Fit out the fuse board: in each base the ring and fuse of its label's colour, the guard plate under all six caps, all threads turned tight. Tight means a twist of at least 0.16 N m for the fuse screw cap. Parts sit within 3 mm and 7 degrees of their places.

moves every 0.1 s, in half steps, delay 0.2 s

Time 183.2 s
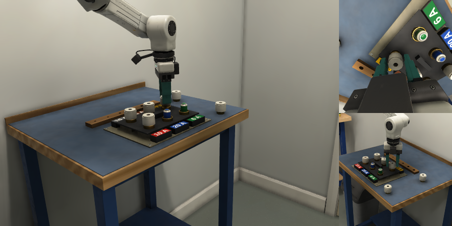C520 R494585513500600500538500408043e449491453

R500500500500378500500
R500500500500378500500e514552471
R502500501500378500500
R500500500500378500500
R500500500498378499500e524560474
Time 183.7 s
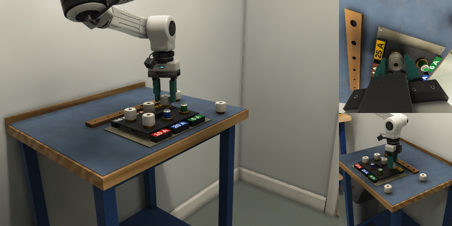C520 R494585513500600500598500483043e452502446

R500500500498378499500
R500500500499382502500
R500500500499386502500e522544485
R502498501500384500500e523540488
R500498500500380500500
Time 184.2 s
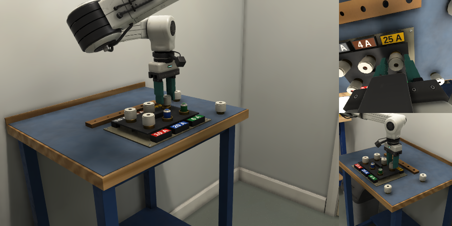C520 R494585513500600500560500580043e458518439

R501500498500378500500e542564482
R502500501500390500482
R502500501500434500500
R500500500500476500500
hold
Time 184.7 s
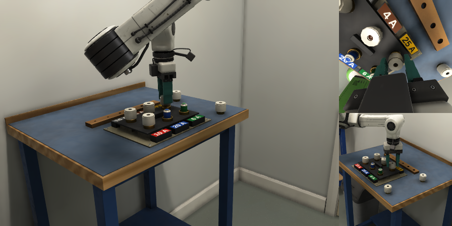C520 R494585513500600500463500593043e467532435

hold
hold
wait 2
R500500500500548500500e476470507
R500500500500594500500
R500500500500614500500
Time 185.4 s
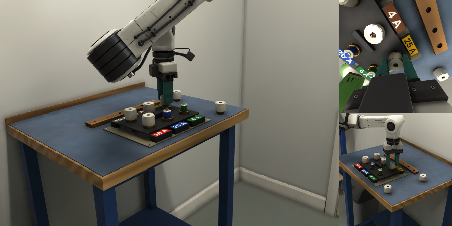C520 R494585513500600500459500591036e469534434

R500500500502616501500e461434522
R500500500502618501500
R500500500502618501500
R500500500502616501500e472438526
R500500500502616501500
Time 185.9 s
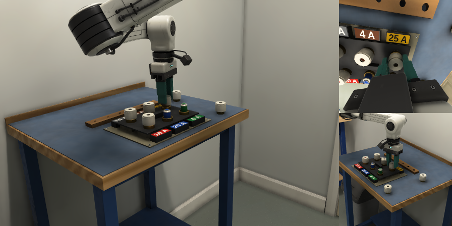C520 R494585513500600500552500585036e458518439

R500500500502616501500
R500500500500616500500e482446529
R500500500500616500500
R500500500500616500500e483442530
R500500500500616500500
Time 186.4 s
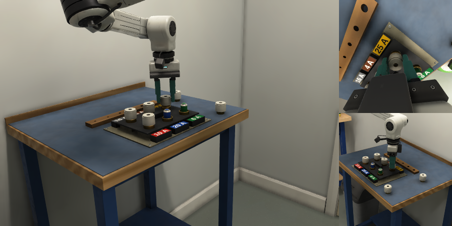C520 R494585513500600500600500496036e452503446

R500500500500618500500
R500500500502618501500e492450530
R500500500502616501500
R500500500500616500500
R500500500500616500500e499458534
